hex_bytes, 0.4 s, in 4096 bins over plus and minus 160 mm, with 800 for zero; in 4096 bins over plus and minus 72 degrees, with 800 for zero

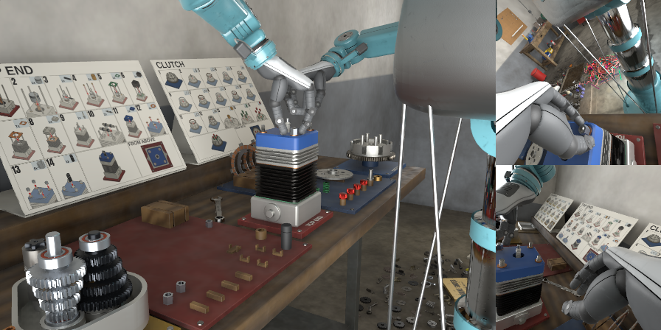R 133 129 1097, -14 86 -49, -98 -19 -5, 21, tips 15 29 125, 21 65 125, 4 65 125. L 85 139 884, -1 100 -1, -99 -1 -13, 10, tips 16 -29 124, 15 -65 125, 7 -43 71. Base. Camera 340, 0 23 97, 100 1 0

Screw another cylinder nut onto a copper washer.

800800800800800800C8C80080080080080080080080080080E7F57F680280434AE528008008008008008007F4803813800800800
